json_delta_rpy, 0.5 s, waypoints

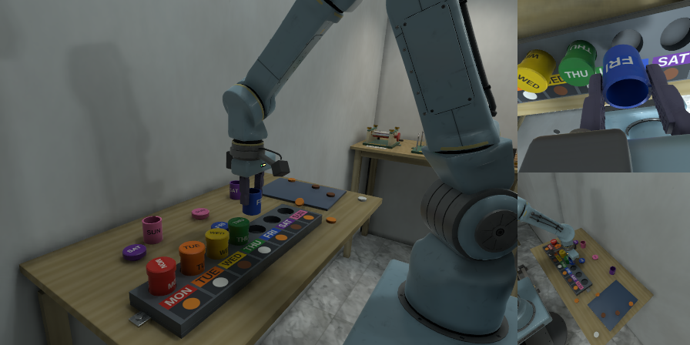R 443 85 104, 1 0 -100, 1 -100 0, 38. Base. Camera 73 586 343, 54 -79 -28, -82 -57 3

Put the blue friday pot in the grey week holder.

{"arm": {"position": {"x": -7.2, "y": -10.9, "z": -25.1}, "rotation": {"roll": -0.3, "pitch": 0.1, "yaw": 0.0}, "grip": 0.47}}
